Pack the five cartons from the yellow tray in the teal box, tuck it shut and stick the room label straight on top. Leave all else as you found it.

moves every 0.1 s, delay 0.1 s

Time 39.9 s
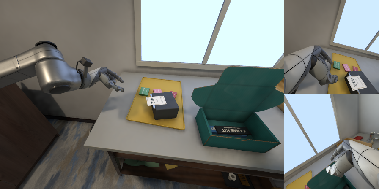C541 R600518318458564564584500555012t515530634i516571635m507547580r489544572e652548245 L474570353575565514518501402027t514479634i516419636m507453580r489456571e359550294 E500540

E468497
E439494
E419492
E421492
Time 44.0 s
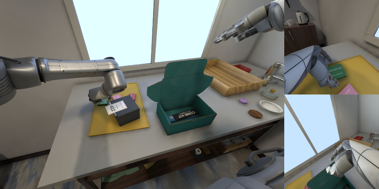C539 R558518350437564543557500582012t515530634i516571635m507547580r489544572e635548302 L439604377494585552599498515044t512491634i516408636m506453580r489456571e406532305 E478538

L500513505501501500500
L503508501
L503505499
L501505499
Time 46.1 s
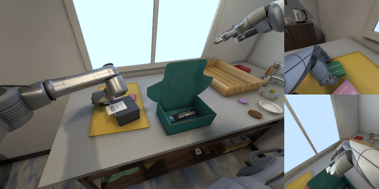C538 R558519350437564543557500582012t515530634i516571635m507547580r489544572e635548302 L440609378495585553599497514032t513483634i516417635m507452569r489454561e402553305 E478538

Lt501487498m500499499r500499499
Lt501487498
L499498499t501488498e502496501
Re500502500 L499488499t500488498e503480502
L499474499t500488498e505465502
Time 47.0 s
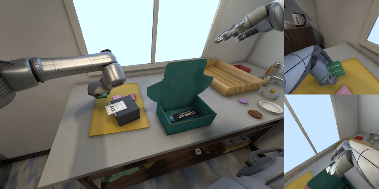C539 R558518350437564543557500582012t515530634i516571635m507547580r489544572e634548302 L440592378497584554600498509032t513482634i516416636m507451568r489453560e402534304 E478538

L517467478499515500500t500488498
L527483467500514500500t500488498
L532494461500513500500t500488498e497499498
L533498460500513500500t500489498e500503501
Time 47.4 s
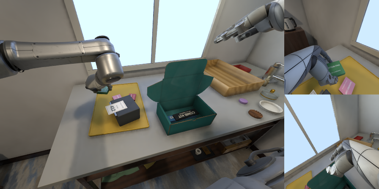C538 R558518350437564543557500582012t515530634i516571635m507547580r489544572e635548302 L451580365509585553599498486032t513482634i516416636m507451568r489453560e397523299 E478538

L534500459500513500500t500489498e505501503
L534500459500513500500t500489498i502512498e509499504
L535500460500513500500t499488499
L536500461500513500500t499488499
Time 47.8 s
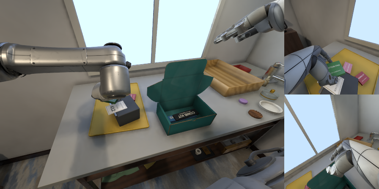C538 R558519350437564543557500582012t515530634i516571635m507547580r489544572e635548302 L466580349519584551594499467032t513482634i517417635m507451568r489453560e400522300 E478538

L539500464499513500500t499488499
L542500469499514500500t499487498i500510498
L546500475500515500500t499487498
L548500482500516500500t500487498
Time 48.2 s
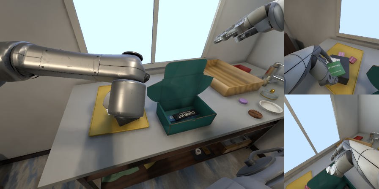C538 R558518350437564543557500582012t515530634i516571635m507547580r489544572e635548303 L485580335528584546586499448032t513482634i516417635m507451568r489453560e411520304 E478538

L550499489500516500500t499488499i501511499
L550499496500516499500t499488499
L550499503500516499500t499488499
L550499509500516500500t499489498
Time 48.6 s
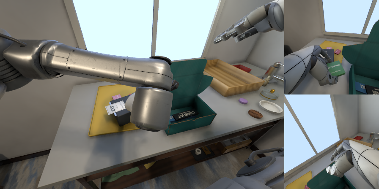C538 R558519350437564543557500582012t515530634i516571635m507547580r489544572e634548302 L507581333538585538571500430032t513482634i517416635m507451568r489453560e425520307 E478538

L550499514500515500500t499489498
L550499516500515499500t499489498
L549498517501515499500t499489498
L548498518501514499500t499489498e524513504
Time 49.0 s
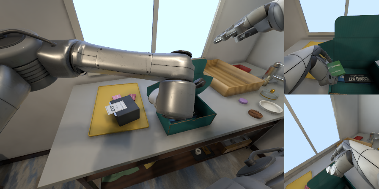C539 R558519350437564543557500582012t515530634i516571635m507547580r489544572e634548302 L529581340544585528554500416032t513482634i517416635m507451568r489453560e437522309 E478538

L549498518501514499500t499489498e526513503
L549500518501514499500t499489499e527513502
L548502517501514499500t499489499e528518502
L537504514501511499500t499489499e521521502
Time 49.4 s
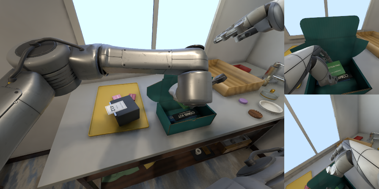C538 R558519350437564543557500582012t515530634i516571635m507547580r489544572e634548302 L550581347548586518536500407032t513482634i517417635m507451568r489453560e449527310 E478538

L518502507501506498500t499488498
L503500502t499488498
Lt499488498
Lt499489498
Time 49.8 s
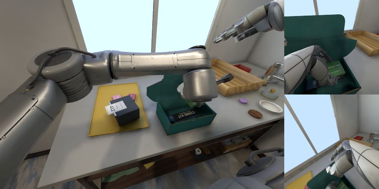C539 R558518350437564543557500582012t515530634i516571635m507547580r489544572e634548302 L555582349551585516531500405032t513482634i517416635m507451568r489453560e451530310 E478538

Lt499489498
Lt498489498
Lt498488499
Lt498488499
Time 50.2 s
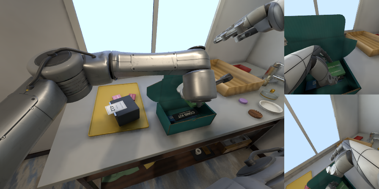C539 R558518350437564543557500582012t515530634i516571635m507547580r489544572e634548302 L555582349551585516531500405032t513482634i517416635m507451568r489453560e451530310 E478538

L499499499t498488499
Lt498488498
Lt498488498
Lt498488498
L496503499500501500500t498489498
L490511500500502501500t498489498e493496500
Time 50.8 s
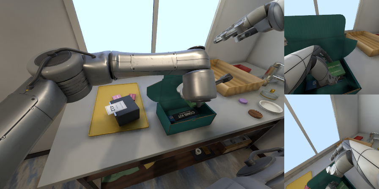C538 R558518350437564543557500582012t515530634i516571635m507547580r489544572e634548302 L554583349551585516530500405032t513482634i517416635m507451568r489453560e450531310 E478538

L487520500500503501500t498489498e491496500
L487525500500503500500t498488498
L491530499500502500500t498488498
L495531499t498488498
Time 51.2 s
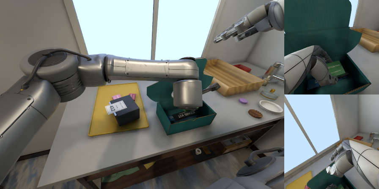C538 R558518350437564543557500582012t515530634i516571635m507547580r489544572e634547302 L550592349551585514527500404032t513482634i517416635m507451568r489453560e447531311 E478538

L499527498t498489498e507508501
L500519498t498489498e508498499
L499511499t498489498e506497499
L499504499t498488499
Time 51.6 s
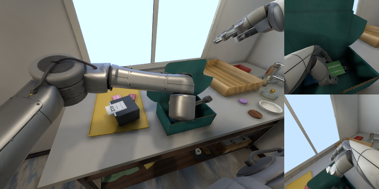C539 R558519350437564543557500582012t515530634i516571635m507547580r489544572e634548302 L550603349551585514526500404032t513482634i517416635m507451568r489453560e448534311 E478538

Lt498488499
Lt498488499
Lt498488498
Lt499494499i501506499
Lt500500499i500501500
Lt500501500i500499500
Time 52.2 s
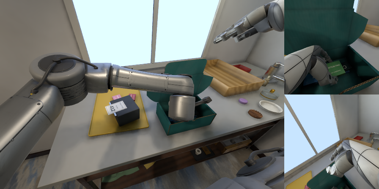C539 R558519350437564543557500582012t515530634i516571635m507547580r489544572e634548302 L550603349551585514527500404033t513483634i517416635m507451568r489453560e448534311 E478538

hold
Lt500501500i500499500
Li500499500
Lt499505500i500495500m500500501r500500501
Lt499506500i500494500m500501505r500502505
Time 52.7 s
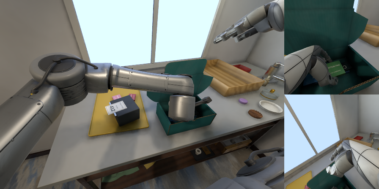C539 R558519350437564543557500582012t515530634i516571635m507547580r489544572e634548302 L550603349551585514527500404036t513485634i517414635m507451568r489453560e449534311 E478538

Lt499505500m500501506r500503507
Lm500500506r500503507
Lm500500506r500501506
Lm500501506
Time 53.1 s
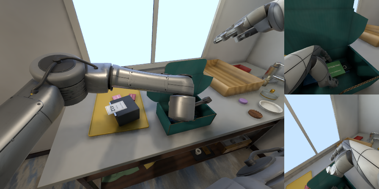C539 R558519350437564543557500582012t515530634i516571635m507547580r489544572e634548302 L550603349551585514527500404044t512490634i517408635m506452574r489457568e449534311 E478538

hold
Lr500500501
Lm500500501
hold
L499491498
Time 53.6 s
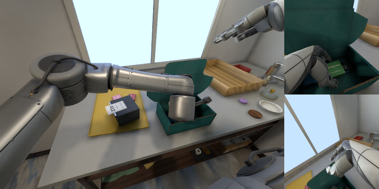C539 R558519350437564543557500582012t515530634i516571635m507547580r489544572e634548302 L550603349551585514527500404044t512491634i517408635m506453580r489457571e449534311 E478538

L500478498
L499464497
L498454495500499500500
L488455491500495500500
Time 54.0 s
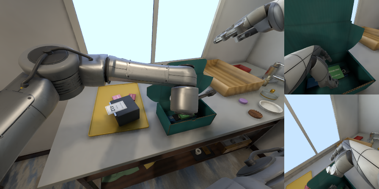C539 R558519350437564543557500582012t515530634i516571635m507547580r489544572e634548302 L549593349551585514527500404044t512491634i517408635m506453580r489457571e447529310 E478538

L472467485499489500500
L460481482498484501500
L454492482497482501500
L453498482498481501500
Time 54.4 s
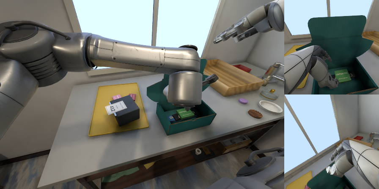C538 R558519350437564543557500582012t515530634i516571635m507547580r489544572e634548303 L534580342547586523546498411044t512491634i517408635m506453580r489457571e439516307 E478538

L452500482498481501500
L452500482497481501500
L452501482497481502500
L453501485497481502500
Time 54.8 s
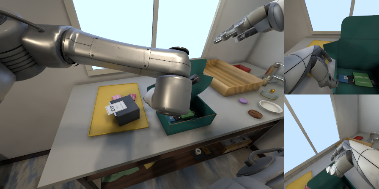C538 R558519350437564543557500582012t515530634i516571635m507547580r489544572e634548302 L514580335539587532569496427044t512491634i517408635m506453580r489457571e431512306 E478538

L455500489497480502500
L457500495497480501500
L459501501498480501500e486493495
L461501507498481502500e491488493
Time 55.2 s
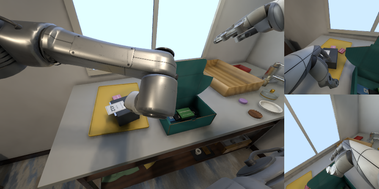C538 R558519350437564543557500582012t515530634i516571635m507547580r489544572e634548302 L495580334528588538586495450044t512491634i517408635m506453580r489457571e424510304 E478538

L464500514497481502500e492490494
L467500521497480501500e496489494
L469499528498480501500e498494497
L471499534498481501500e500503501
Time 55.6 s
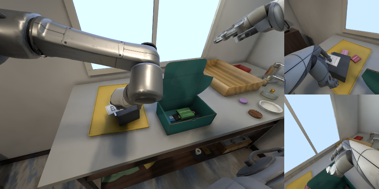C538 R558518350437564543557500582012t515530634i516571635m507547580r489544572e634548303 L480580343515590541597495476044t512491634i517408635m506453580r489457571e421505301 E478538

L473499541498481501500e502510505
L476499545499482501500
L477499547499482501500
L478501546499482501500
